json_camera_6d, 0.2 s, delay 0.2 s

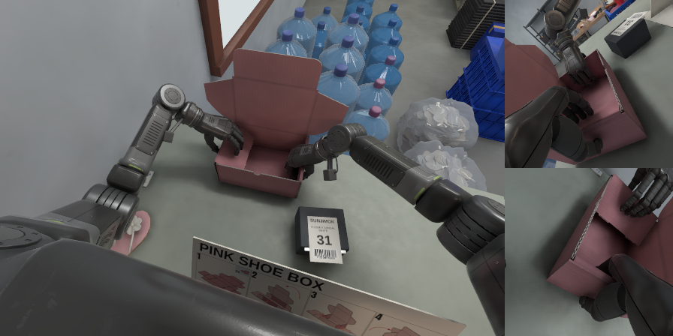R 149 26 758, 12 57 81, -93 -22 29, 4, tips 16 37 123, 20 55 123, 5 58 123, -12 59 121, -27 64 109. L -77 -53 738, 21 56 80, -97 1 25, 41, tips 15 -19 124, 21 -74 125, 4 -76 126, -13 -75 122, -27 -77 110. Base. Head 17 56. Camera 667, 0 -55 -83
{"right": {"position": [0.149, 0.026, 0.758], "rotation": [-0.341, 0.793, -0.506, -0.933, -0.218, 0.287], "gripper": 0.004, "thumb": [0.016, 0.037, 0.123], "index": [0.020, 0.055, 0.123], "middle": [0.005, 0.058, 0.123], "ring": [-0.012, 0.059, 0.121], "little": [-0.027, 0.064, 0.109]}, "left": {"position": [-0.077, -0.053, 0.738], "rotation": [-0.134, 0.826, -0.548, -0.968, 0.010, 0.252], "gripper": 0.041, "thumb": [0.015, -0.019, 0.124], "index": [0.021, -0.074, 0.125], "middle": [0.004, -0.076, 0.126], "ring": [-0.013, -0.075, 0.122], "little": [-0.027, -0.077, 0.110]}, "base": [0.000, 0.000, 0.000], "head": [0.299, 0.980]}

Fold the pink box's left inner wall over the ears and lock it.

{"right": {"position": [0.149, 0.032, 0.762], "rotation": [-0.346, 0.782, -0.519, -0.928, -0.206, 0.309], "gripper": 0.000, "thumb": [0.021, 0.065, 0.110], "index": [0.020, 0.040, 0.116], "middle": [0.005, 0.053, 0.122], "ring": [-0.012, 0.055, 0.120], "little": [-0.027, 0.064, 0.109]}, "left": {"position": [-0.077, -0.031, 0.772], "rotation": [-0.135, 0.825, -0.549, -0.989, -0.075, 0.130], "gripper": 0.040, "thumb": [0.015, -0.019, 0.124], "index": [0.021, -0.075, 0.125], "middle": [0.004, -0.075, 0.125], "ring": [-0.013, -0.075, 0.122], "little": [-0.027, -0.077, 0.110]}, "base": [0.000, 0.000, 0.000], "head": [0.299, 0.979]}
